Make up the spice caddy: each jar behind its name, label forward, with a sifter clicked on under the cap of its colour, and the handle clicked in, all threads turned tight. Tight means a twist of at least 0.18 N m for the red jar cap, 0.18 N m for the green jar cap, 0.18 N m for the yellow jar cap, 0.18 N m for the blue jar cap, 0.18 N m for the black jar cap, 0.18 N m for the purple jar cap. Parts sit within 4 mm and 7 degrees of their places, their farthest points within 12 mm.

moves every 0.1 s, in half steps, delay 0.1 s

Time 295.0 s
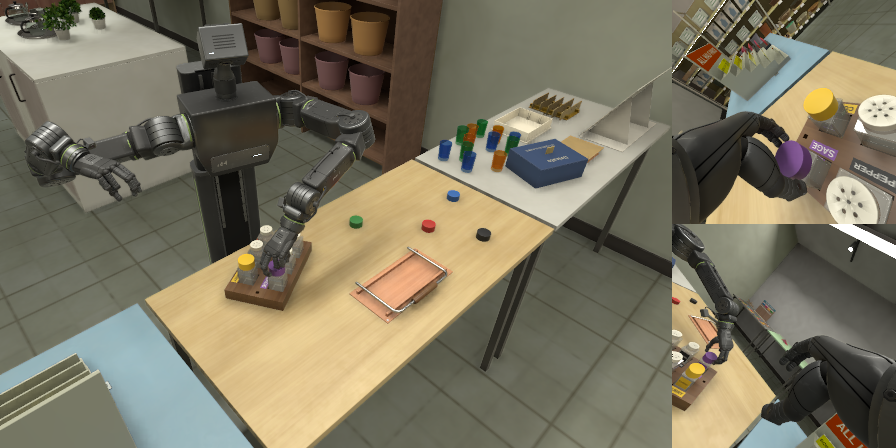C538 R377658474547587482581450469054t512506604i520573605m505573605r492534555l482533550e300677533 L459720481502600500550499586054t512494604i520428605m506428605r492466556l482467550e511653559

L501496504498396502500e461440488
L500496502498394502500e475490484
L502496500496394501500
L502496500496392501500
L502496502496392501500
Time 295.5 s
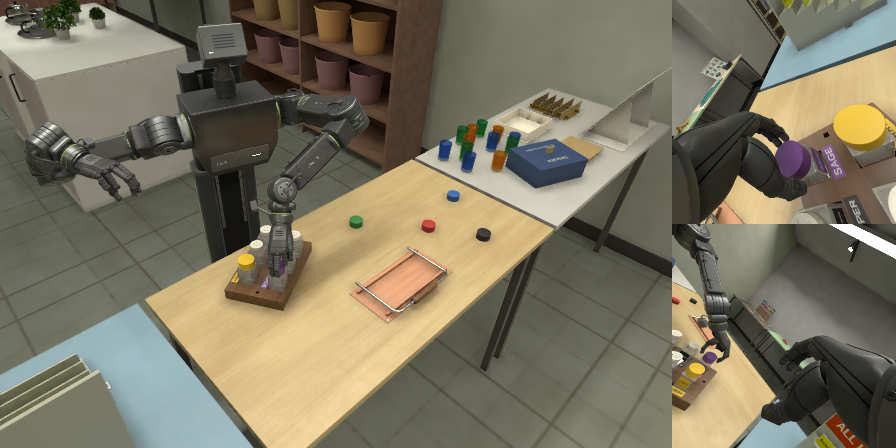C538 R377658474547587482581450469054t512506604i520573605m505573605r492534555l482533550e300677533 L459719481500600501481499598054t512494604i520428605m506428605r492466556l482467550e505646556

L500498502498394500500e432498459
L500498502498402498500t500494500i500505500m500506500
L501498504500416498500t500493500i500507500m500507500e429494466
L501498504500438498500t501488499i499505499m500505499r500500499l500500499e441490476
L501498504500462500500t502473494i499513498m499512497r500500497l500500498
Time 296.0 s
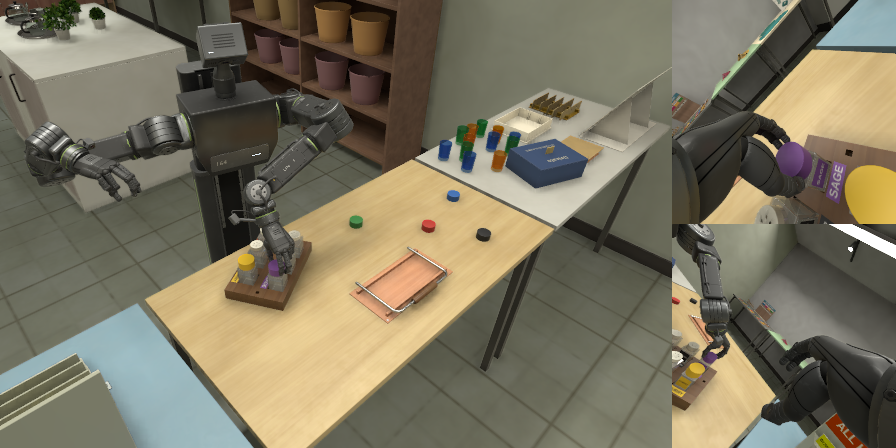C538 R376658474547587482581450469054t512506604i520573605m505573605r492534555l482533550e300677533 L459719481500600500432500573042t512488604i520434605m506434605r492466555l482467550e493646549

Lt504461486i498519496m499518494
L500498502500494500500t505461485i498522495m499519494l501500498
L501498504500508500500i497523494m500520493r500500498l501499498
L500498502500526500500t505470491i498519496m500515496r500500498
L500498502500548500500t504476494i498514498m500511498r500500498l500500498
